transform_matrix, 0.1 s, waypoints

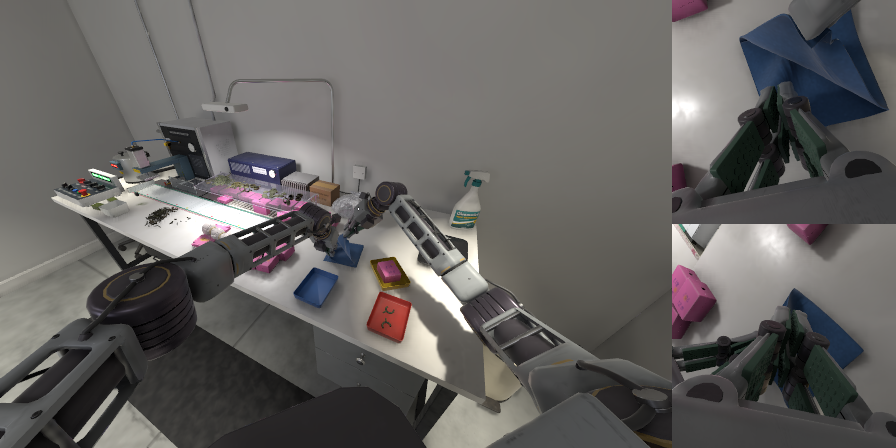R 731 -294 858, 44 41 -80, -17 -83 -52, 2. L 708 -219 806, 36 -33 -87, -67 -74 1, 2. Camera 99 -26 1352, 78 -27 -56, -33 -95 0
right matrix: 0.883 -0.171 0.436 0.731 -0.366 -0.834 0.413 -0.294 0.293 -0.524 -0.799 0.858; gripper: 0.002
left matrix: 0.649 -0.671 0.359 0.708 -0.583 -0.741 -0.332 -0.219 0.489 0.006 -0.872 0.806; gripper: 0.002

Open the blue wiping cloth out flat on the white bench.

right matrix: 0.883 -0.174 0.437 0.731 -0.367 -0.835 0.409 -0.295 0.294 -0.522 -0.801 0.864; gripper: 0.000
left matrix: 0.651 -0.671 0.355 0.710 -0.584 -0.742 -0.329 -0.218 0.484 0.007 -0.875 0.821; gripper: 0.005
